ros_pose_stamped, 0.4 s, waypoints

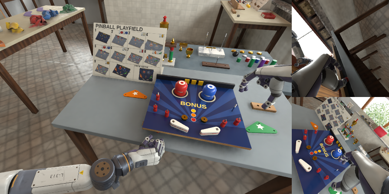R 382 -435 1007, 0 0 -100, 99 10 0, 67, tips 15 5 125, 24 88 126, 6 88 125, -10 40 66, -21 39 60. L 401 -118 820, 82 -54 -17, 55 83 0, 17, tips 15 -25 125, 15 -69 126, 7 -44 74, -10 -40 66, -22 -39 60. Base. Head -13 44. Camera 130 -18 1329, 70 -16 -70, -22 -98 0
right_pose: {position: {x: 0.3821, y: -0.4353, z: 1.0070}, orientation: {x: 0.670, y: 0.743, z: 0.001, w: 0.002}}
right_gripper: {position: 0.0675}
right_thumb: {thumb_x: 0.0149, thumb_y: 0.0054, thumb_z: 0.1246}
right_index: {index_x: 0.0239, index_y: 0.0880, index_z: 0.1257}
right_middle: {middle_x: 0.0062, middle_y: 0.0877, middle_z: 0.1251}
right_ring: {ring_x: -0.0098, ring_y: 0.0400, ring_z: 0.0660}
right_little: {little_x: -0.0214, little_y: 0.0387, little_z: 0.0597}
left_pose: {position: {x: 0.4010, y: -0.1183, z: 0.8198}, orientation: {x: 0.221, y: 0.733, z: -0.185, w: 0.616}}
left_gripper: {position: 0.0169}
left_thumb: {thumb_x: 0.0148, thumb_y: -0.0246, thumb_z: 0.1245}
left_index: {index_x: 0.0150, index_y: -0.0691, index_z: 0.1255}
left_middle: {middle_x: 0.0067, middle_y: -0.0439, middle_z: 0.0740}
left_ring: {ring_x: -0.0101, ring_y: -0.0403, ring_z: 0.0658}
left_little: {little_x: -0.0217, little_y: -0.0388, little_z: 0.0600}
base: {forward: 0.0000, left: 0.0000, turn_left: 0.000}
head: {pan: -0.221, tilt: 0.769}

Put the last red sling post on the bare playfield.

right_pose: {position: {x: 0.3823, y: -0.4355, z: 1.0068}, orientation: {x: 0.669, y: 0.743, z: 0.000, w: 0.001}}
right_gripper: {position: 0.0686}
right_thumb: {thumb_x: 0.0149, thumb_y: 0.0051, thumb_z: 0.1246}
right_ring: {ring_x: -0.0098, ring_y: 0.0399, ring_z: 0.0660}
right_little: {little_x: -0.0210, little_y: 0.0388, little_z: 0.0590}
left_pose: {position: {x: 0.4421, y: -0.1383, z: 0.8156}, orientation: {x: 0.221, y: 0.731, z: -0.185, w: 0.618}}
left_thumb: {thumb_x: 0.0146, thumb_y: -0.0251, thumb_z: 0.1245}
left_index: {index_x: 0.0148, index_y: -0.0684, index_z: 0.1255}
left_middle: {middle_x: 0.0066, middle_y: -0.0432, middle_z: 0.0734}
left_ring: {ring_x: -0.0102, ring_y: -0.0404, ring_z: 0.0656}
left_little: {little_x: -0.0214, little_y: -0.0387, little_z: 0.0600}
